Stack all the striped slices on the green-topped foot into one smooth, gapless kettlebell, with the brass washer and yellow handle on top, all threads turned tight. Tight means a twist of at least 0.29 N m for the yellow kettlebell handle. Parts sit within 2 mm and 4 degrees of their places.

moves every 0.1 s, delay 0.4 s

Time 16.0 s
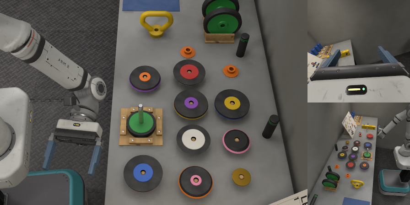C555 R448719350483511402403513518110e401639402

hold
B501500505
B502500518
B503500538
R500500501 B505500558
B506501574
R501500502 B507501583
B507502588
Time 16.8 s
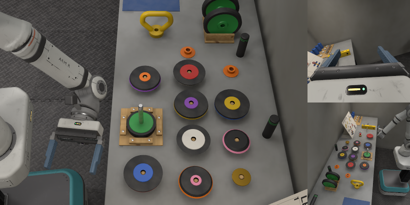C555 R450719352486511402402513515110e402639404

B508503585
B506504575
B504504559
B502506536
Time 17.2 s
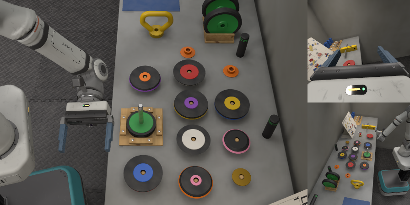C555 R459719369503511401401513499110e403639411

R500500499
hold
R499500498
hold
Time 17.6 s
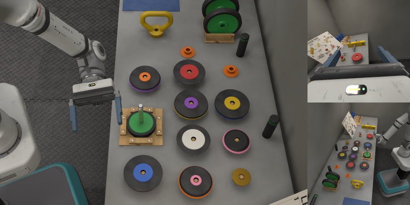C555 R465719383516511402402513486110e403639417

hold
hold
hold
hold
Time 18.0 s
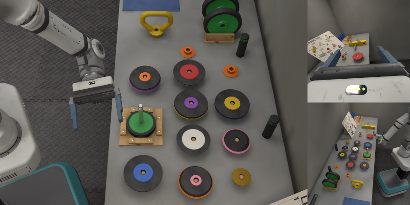C555 R464719383517511402402513485110e402639417

hold
R502503504502497501500 B500500500
R504506509504494502500
R508511517506488503500
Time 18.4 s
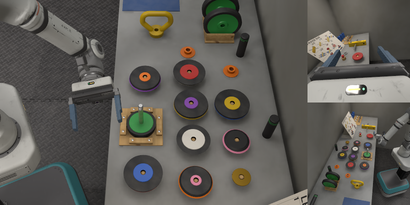C555 R464719383517511402402513485110e402639417

R514516525509483504500
R516520530510480506500
R514520531511478508500
R515521533511477509500
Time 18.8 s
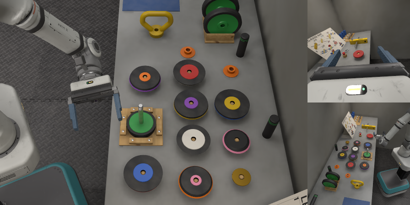C555 R465722387526516405404512476110e399639417

R515521534510477509500
R514521534509478510500
R514521534508478510500
R513521533508478510500
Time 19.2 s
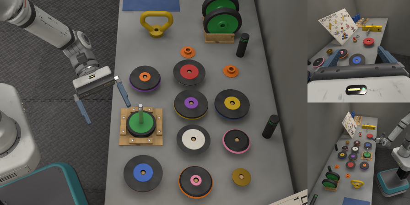C555 R472731401551534421415507448110e394637417

R512520532507478511500
R510516527505481510500
R508513522504484508500
R505509516503489505500
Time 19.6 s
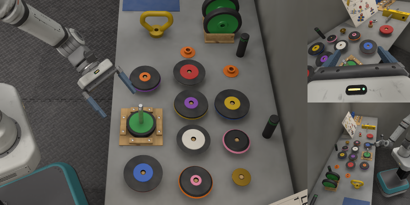C555 R478740416566551445435503424110e391637416

R503505509502494503500
R501502504501497502500
hold
R500500500
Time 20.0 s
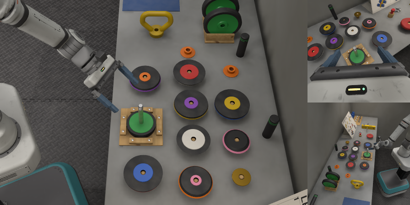C555 R481746425570562464454501411110e391637415

hold
R501499500500500500477
R503496499
R507494496500501500500
R519498492499502499500
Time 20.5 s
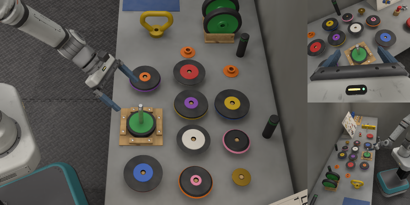C555 R482746426570563467457500410110e391637415

R532505487499504499500
R543513483499506499500
R547516481500507499500
R548517480499508499500
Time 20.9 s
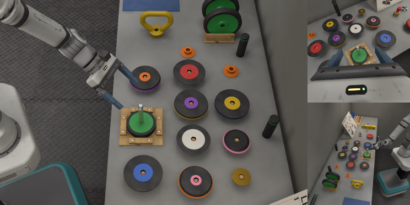C555 R484745425570563466456500410087e393637415

R548518480499509498500
R548519481499509498500
R547520481499509498500
R545523482499509499500
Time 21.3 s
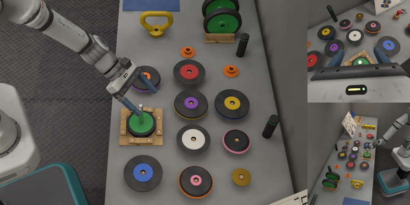C555 R503750419567562459448500415087e411643420

R542527483499508499500
R532530487499506499500
R521530492499504499500
R510523496
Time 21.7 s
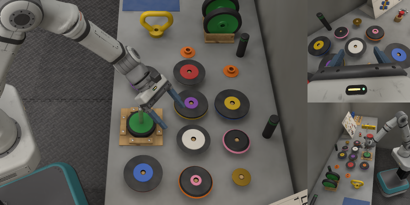C555 R523759411562560450437500422087e431655422

R503515499
R500507500
hold
hold
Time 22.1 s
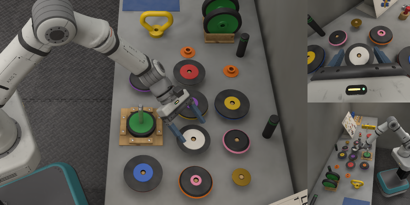C555 R535771406558559444431500428087e444666423

hold
hold
R500501499
R500503499
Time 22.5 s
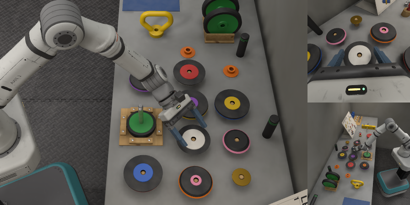C555 R536774406558559444431500428087e445668423

R499505499
R500505500
R500505500
R500505500
R499505500
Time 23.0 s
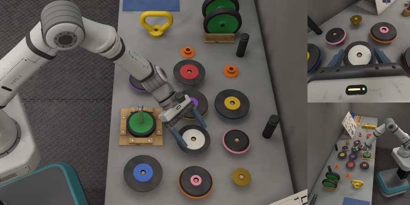C555 R536776406558559444431500428087e446668423

R500505500
R500505500
R500505500
R500500500
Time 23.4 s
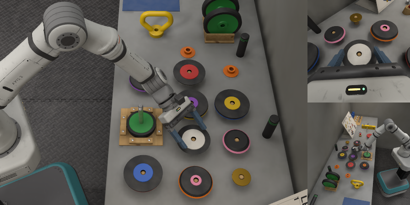C555 R536778406558559444431500428087e447670423

hold
hold
hold
hold
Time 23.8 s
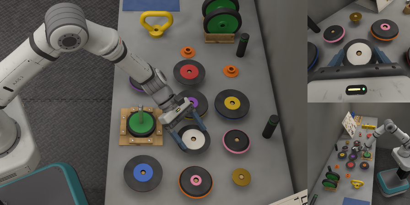C555 R536779406559558444431500428087e447670424

hold
R500500500501500500460
R500500500501501500460
R500501499500501500460
R500501500500500500460
R500501500500500500490
R500501500500500500490
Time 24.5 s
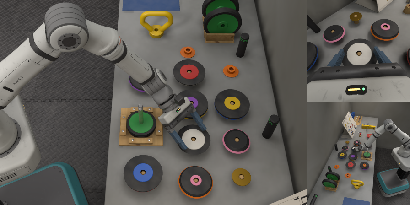C555 R536779406558559444431500428083e447670423

R500499500500500500490
R500493500
R499483500
R497466501500498499500
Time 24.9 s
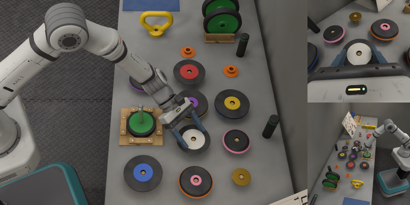C555 R536779405558559443430500428074e447670424

R492455503500496499500
R482453507500495499500
R473458512500493499500
R464466516499492500500
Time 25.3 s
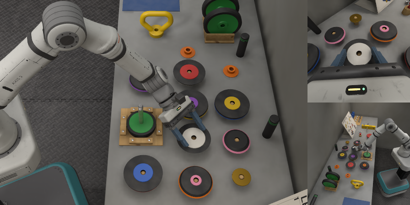C555 R536772406558559445431500428074e443666422

R458473518499491500500
R455479519500491499500
R454482519500491499500
R454486519500491500500
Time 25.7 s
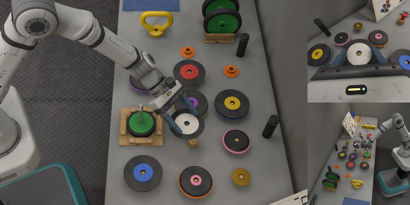C555 R525755410564559451439500421074e427652420

R456490519499492500500
R462498516499494500500
R471504512500496500500
R484508507500498500500
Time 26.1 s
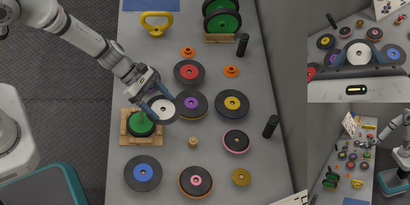C555 R505748418570559460450501413074e408642418

R493509503
hold
R499501501
hold
